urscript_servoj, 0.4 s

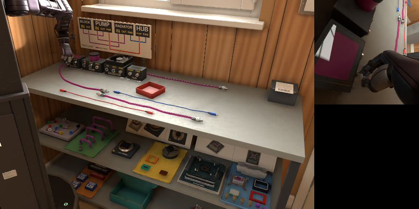R joints 74 49 -114 49 -68 78 -21, 462 -401 40, 25 26 -93, -94 -18 -30, 6, tips 7 30 104, 21 46 106, 7 52 107, -9 36 47, -18 35 43. Torso joints 695. Base. Camera -1130 -87 592, 75 -45 -48, -51 -86 2
servoj([1.2999, 0.8476, -1.9850, 0.8510, -1.1948, 1.3692, -0.3634])
rq_move(237)
set_thumb([0.007, 0.030, 0.104])
set_index([0.021, 0.046, 0.106])
set_middle([0.007, 0.052, 0.107])
set_ring([-0.009, 0.036, 0.047])
set_little([-0.018, 0.035, 0.043])
set_torso([0.695])
set_base([0.000, 0.000, 0.0000])

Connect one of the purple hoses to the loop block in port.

servoj([1.2964, 0.8423, -1.9832, 0.8357, -1.1918, 1.3734, -0.3770])
rq_move(215)
set_thumb([0.012, 0.023, 0.104])
set_index([0.021, 0.056, 0.105])
set_middle([0.005, 0.058, 0.105])
set_ring([-0.009, 0.035, 0.052])
set_little([-0.017, 0.033, 0.049])
